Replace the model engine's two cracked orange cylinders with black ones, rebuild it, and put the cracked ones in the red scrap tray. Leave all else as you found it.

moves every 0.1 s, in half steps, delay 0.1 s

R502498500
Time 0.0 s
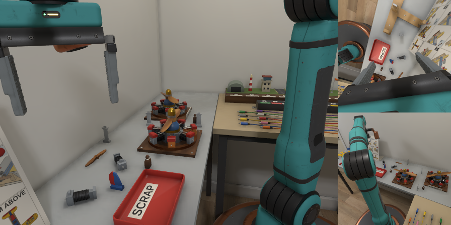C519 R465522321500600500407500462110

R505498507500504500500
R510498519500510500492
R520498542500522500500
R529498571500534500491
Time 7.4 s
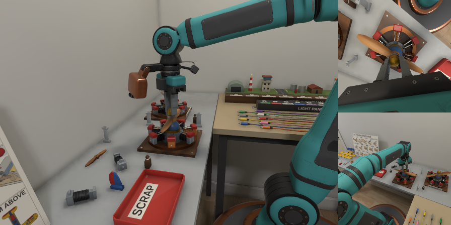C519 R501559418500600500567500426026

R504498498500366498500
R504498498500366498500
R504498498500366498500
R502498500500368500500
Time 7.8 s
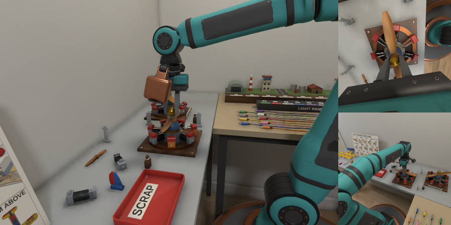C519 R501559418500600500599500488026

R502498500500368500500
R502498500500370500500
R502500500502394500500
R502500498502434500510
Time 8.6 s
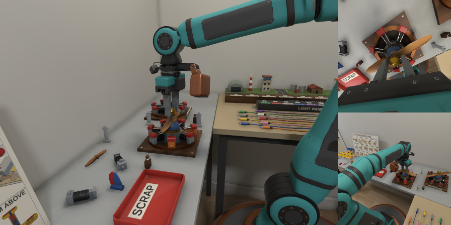C519 R501559418500600500555500583036

R502498498500612500500
R502498498500628500500
R502498500500632500500
R500498500500632500500
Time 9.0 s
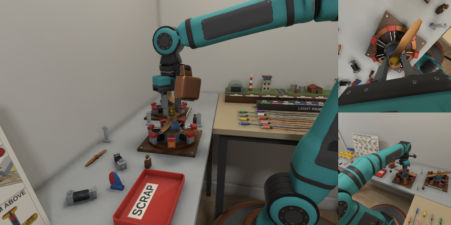C519 R501559418500600500594500533036

R500498498500632500500
R502498498500632502500
R502498498500632502500
R502498498500632500500
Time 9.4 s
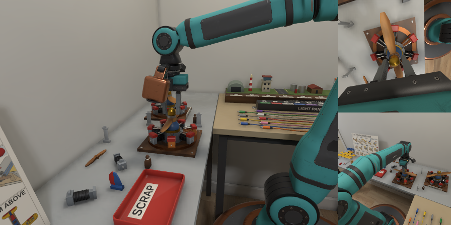C519 R501559418501600500593499464036

R500498498500630500500
R500498498500630500500
R502498498502632500500
R502498498502632500500
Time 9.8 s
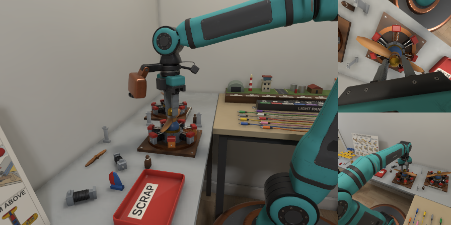C519 R501559418500600499528499404036

R502498498502632500500
R500498498500632500500
R500498498500632500500
R500498498500632500500
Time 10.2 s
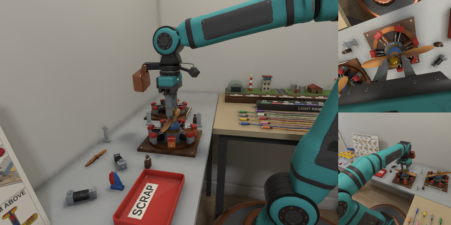C519 R501559418500600500459500409036

R502498498502630500500
R502498498502630500500
R502498498500632500500
R500498498500632500500
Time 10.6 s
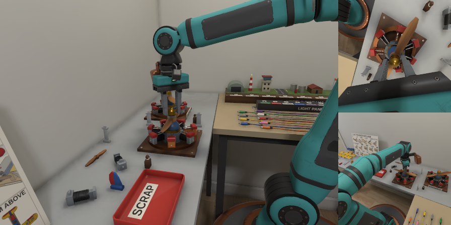C519 R501559418500600500406500467036

R500498498500632500500
R500498498500632498500
R502498500500632498500
R502498500500632498500
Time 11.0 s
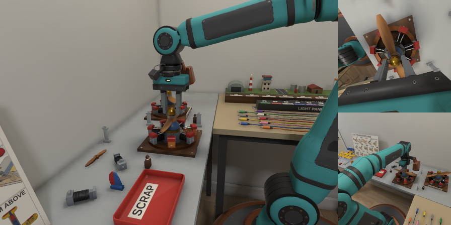C519 R501559418500600500411500546036

R502498498500618500500
R500498498500582500500
R500498498500542500464
R500498500500514500500
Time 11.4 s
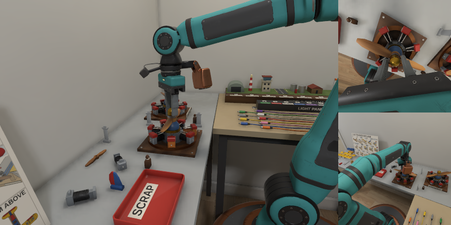C519 R501559418500600500464500593036

hold
hold
hold
hold
R502498496500456500500
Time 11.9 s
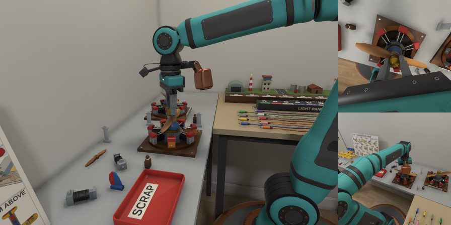C519 R501559418500600500470500595026

R502498496500410500500
R502498496500376500500
R502498496500368500500
R502498496500366500500
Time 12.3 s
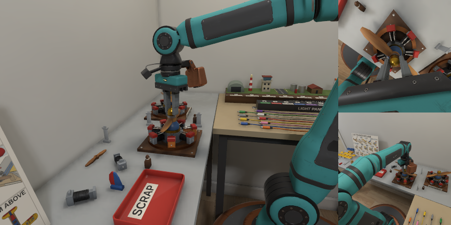C519 R501559418500600500420500560026

R502498496500366500500
R502498496500366500500
R502498496500368500500
R502498496500368500500
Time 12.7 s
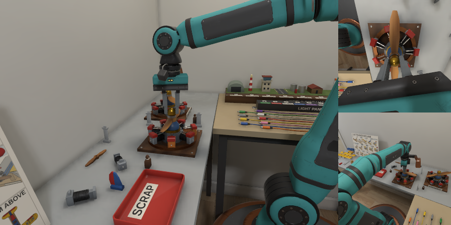C519 R501559418500600500400500493026

R502498496498368500500
R502498496498366500500
R502498496498366500500
R502498496500366500500
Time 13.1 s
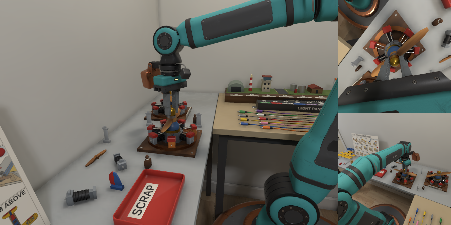C519 R501559418500600500445500417026

R502498496500366500500
R504498496500366500500
R504498496500368500500
R504498496500368498500
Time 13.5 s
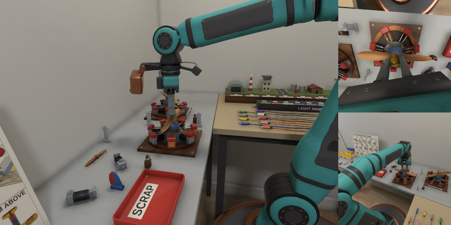C519 R501559418499600500523501403026

R504498496500368498500
R502498496500366498500
R502498498498366498500
R502498498498366498500
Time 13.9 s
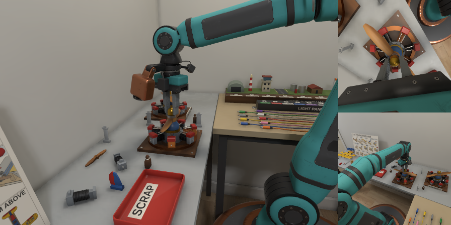C519 R501559418500600500586500449026

R502498498500366498500
R502498498500368500500
R502498498500370498500
R502498498500370498500
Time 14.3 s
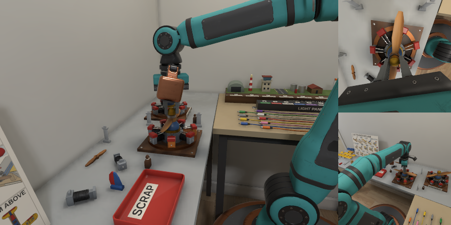C519 R501559418499600500598501518026

R502498498500368498500
R502498498500394498500
R502498498500434498510
R502498498500472498500
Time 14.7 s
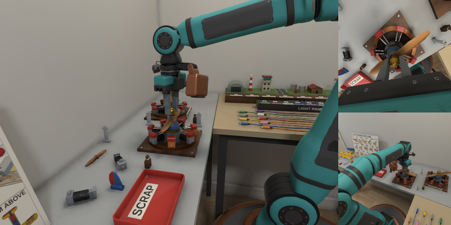C519 R501559418500600500561500579028

hold
R502498498500526500500
R502498498500572500500
R502498498500610500500
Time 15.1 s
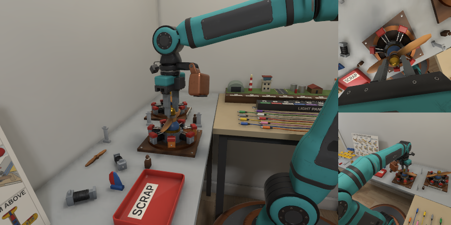C519 R501559418500600500567500574036

R500498498500628500500
R500498498500632500500
R500498498502632500500
R502498498502632500500
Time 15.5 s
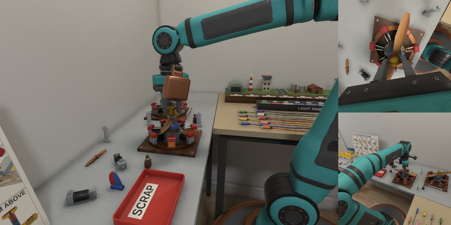C519 R501559418501600500599500514036

R502500498500632502500
R502498498500632502500
R502498500500632502500
R500498498500632500500
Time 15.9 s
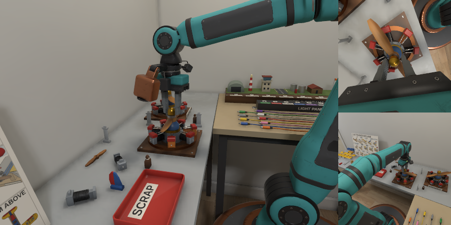C519 R501559418500600500578500437036

R500498498500632500500
R500498498500632500500
R502498498502632500500
R502498498502632500500
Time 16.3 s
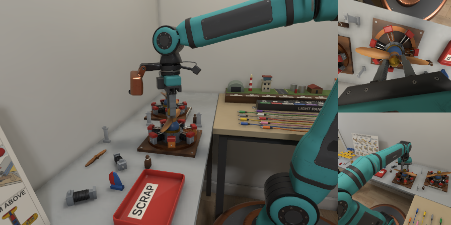C519 R501559418500600499508499400036

R502498498502630500500
R500498498500630500500
R500498498500630500500
R500498498500632500500
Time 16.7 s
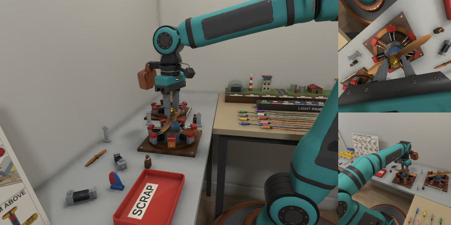C519 R501559418500600500434500425036

R502498498502632500500
R502498498500632500500
R502498498500632500500
R500498500500632500500
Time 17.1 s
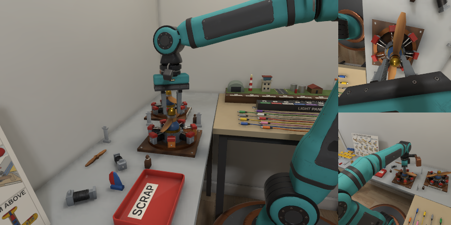C519 R501559418499600500400499507036

R500498500500632498500
R500498498500632498500
R502498498500632498500
R502498498500618500500
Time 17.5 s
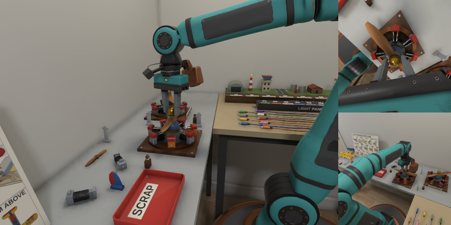C519 R501559418500600500437500577036

R502498498500582500500
R500498498500542500464
R500498498500514500500
hold
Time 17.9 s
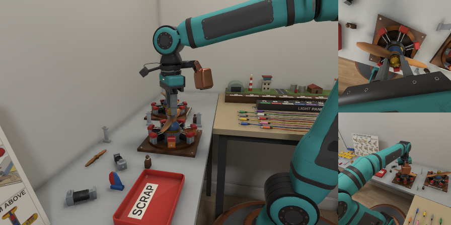C519 R501559418500600500469500595027

hold
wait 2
R502498496500454500500
R502498496500410500500
R502498496500374500500
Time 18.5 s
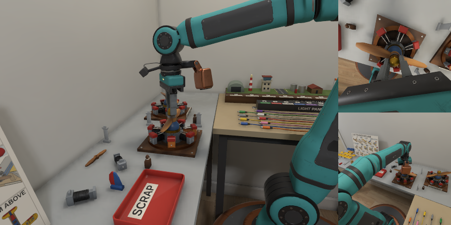C519 R501559418500600500458500591027

R502498496500368500500
R502498496500366500500
R502498496500366500500
R502498496500366500500
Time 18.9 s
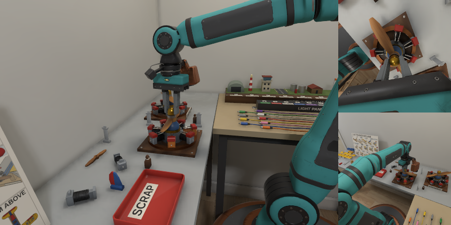C519 R501559418500600500410500543027

R502498496500366500500
R502498496500366500500
R502498496500366500500
R502498496498366500500
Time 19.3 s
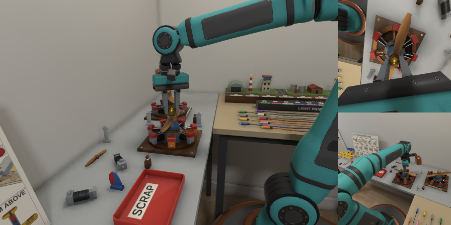C519 R501559418500600501411500454027

R502498496498366500500
R502498496498366500500
R502498496500366500500
R502498496500366500500
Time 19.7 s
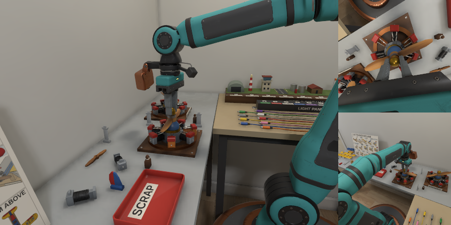C519 R501559418500600500462500407026

R502498496500366500500
R502498496500366500500
R502498496500366500500
R502498496500366498500
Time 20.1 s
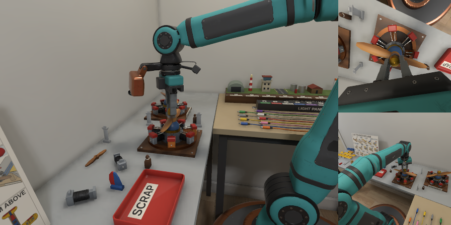C519 R501559418500600500550501414026

R502498496500366498500
R502498496500366498500
R502498496498366500500
R502498496498366500500
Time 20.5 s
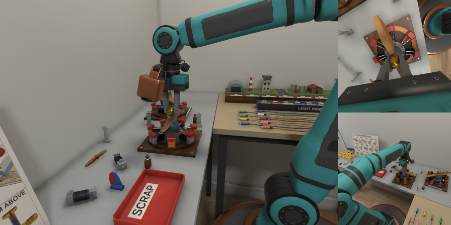C519 R501559418500600501595500467026

R502498496498366498500
R502498496500366498500
R502498496500366498500
R502498496500392498500
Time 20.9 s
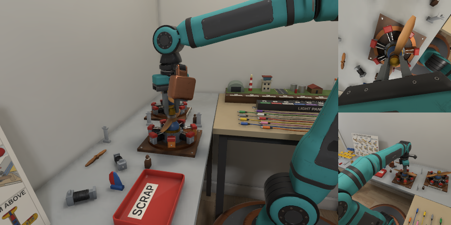C519 R501559418500600500589500546026

R502498496500432498510
R502498496500470498500
R502498498
R502500500500526500500
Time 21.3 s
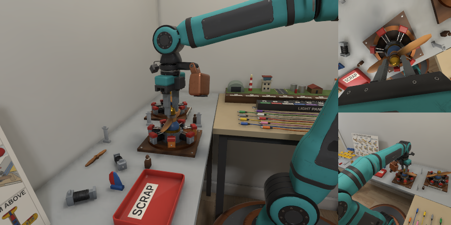C519 R501559418500600500556500583036

R502500500500572500500
R502498498500610500500
R500498498500628500500
R500498498500632500500
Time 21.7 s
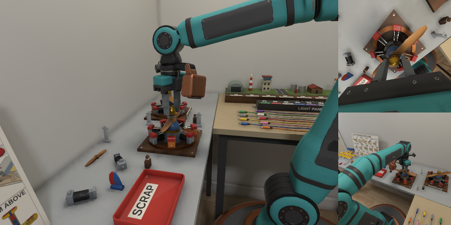C519 R501559418501600500586499552036

R500498500500632502500
R502498500500632502500
R502498498500632502500
R502498498500632500500
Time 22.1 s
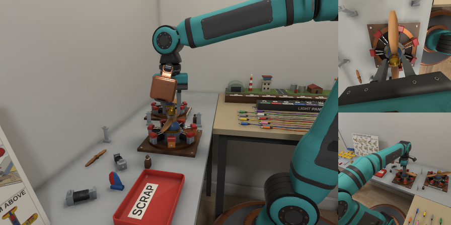C519 R501559418500600500596500473036

R500498498500632500500
R500498498500630500500
R502498498502630500500
R502498498502632500500
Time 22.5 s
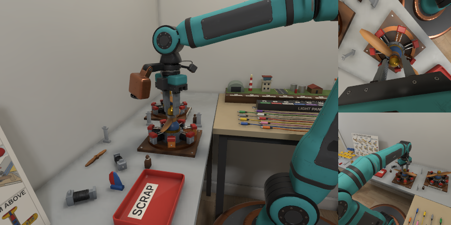C519 R501559418500600499555499417036

R502498498502632500500
R500498498500632500500
R500498498500632500500
R500498498500632500500
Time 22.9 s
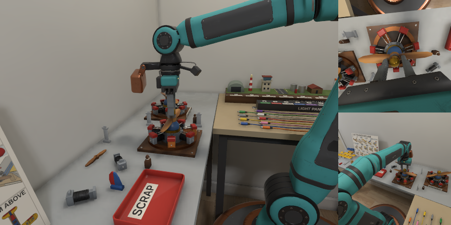C519 R501559418500600500478500402036

R502498498502632500500
R502498498502630500500
R502498498502630500500
R500498498500632500500
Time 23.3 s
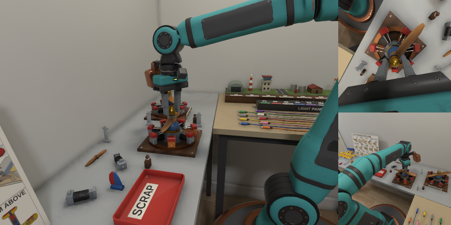C519 R501559418500600500409500458036

R500498498500632500500
R500498498500632500500
R502498498500632500500
R502498500500632500500
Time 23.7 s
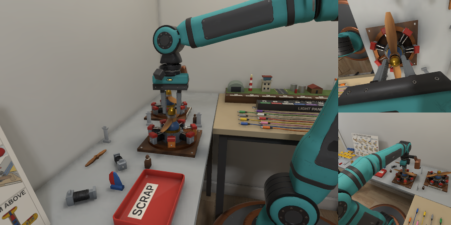C519 R501559418500600500404500527036

R502498500500632498500
R500498500500618498500
R500498498500582498500
R500498498500542500464
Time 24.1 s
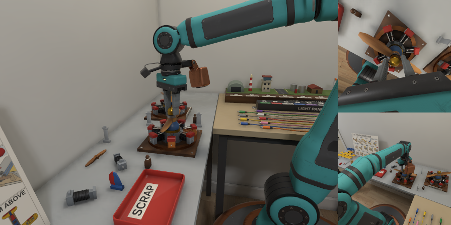C519 R501559418500600500452500588036

R502498498
hold
R502498496500500500500
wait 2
R502498496500454500500
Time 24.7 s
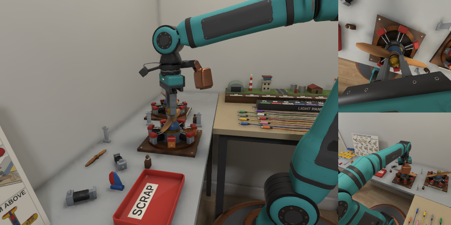C519 R501559418500600500470500595027

R502498496500410500500
R502498496500374500500
R502498496498368500500
R502498496498366500500
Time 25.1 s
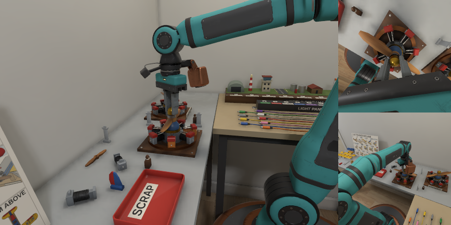C519 R501559418500600500434500575027

R502498496500366500500
R502498496500366500500
R502498496500366500500
R502498496498366500500
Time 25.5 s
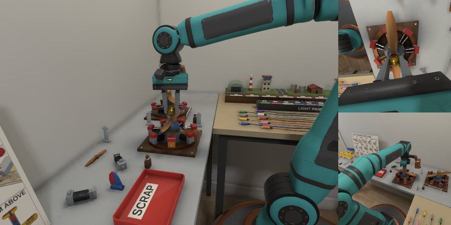C519 R501559418500600501400500503027

R502498496498366500500
R502498498498366500500
R502498498500366500500
R502498498500366500500
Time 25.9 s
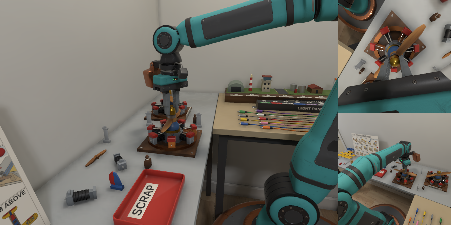C519 R501559418500600500436500423026

R502498496500366500500
R502498496498366500500
R502498496498366500500
R502498496500368500500
